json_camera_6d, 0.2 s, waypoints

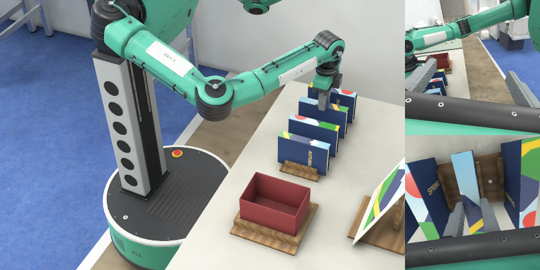R 372 -97 1890, 7 75 66, 46 -61 65, 26. L 275 -451 1975, -56 63 -54, -76 -14 63, 110. Base. Camera 1338, -8 -74 -67
{"right": {"position": [0.372, -0.097, 1.890], "rotation": [-0.886, -0.261, 0.383, 0.459, -0.610, 0.646], "gripper": 0.026}, "left": {"position": [0.275, -0.451, 1.975], "rotation": [-0.328, -0.764, -0.556, -0.761, -0.135, 0.634], "gripper": 0.110}, "base": [0.000, 0.000, 0.000]}

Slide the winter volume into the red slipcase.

{"right": {"position": [0.368, -0.124, 1.865], "rotation": [-0.886, -0.258, 0.385, 0.459, -0.611, 0.645], "gripper": 0.000}, "left": {"position": [0.274, -0.451, 1.975], "rotation": [-0.330, -0.764, -0.555, -0.760, -0.134, 0.635], "gripper": 0.110}, "base": [0.000, 0.000, 0.000]}
